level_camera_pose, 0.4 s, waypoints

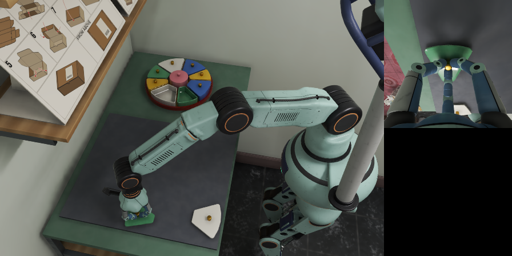R -190 1144 577, 0 100 -1, 67 1 74, 9, tips 0 -12 146, 11 7 146, -11 7 146. Base. Camera 1177, 0 77 64, 100 0 0
R452786394500600499567501574009t500500500i500500500m500500500 B500500500

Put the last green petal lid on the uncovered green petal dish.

R455778404500600499557501582000t500515492i483490489m518489488
